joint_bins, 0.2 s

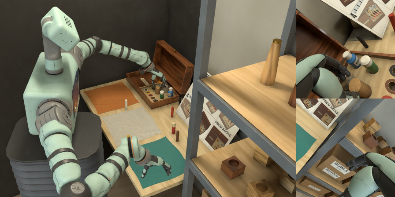R joints 34 81 -44 135 63 -73 81, 400 -258 202, 0 0 -100, 99 17 0, 81, tips 13 -10 103, 18 89 104, 3 90 105. L joints 22 75 -36 73 103 -37 -4, 482 531 91, 0 -4 -100, -100 8 -1, 34, tips 12 -16 105, 18 -62 106, 3 -63 105. Torso joints 297. Base. Camera 313 -1149 1218, 5 81 -59, 100 -6 0

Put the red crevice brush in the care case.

128 128 128 128 128 128 128 255 128 128 128 128 128 128 128 128 128 131 140 124 148 116 126 155 119 128 128 128 128 128 128 128 131 128 128 128 128 128
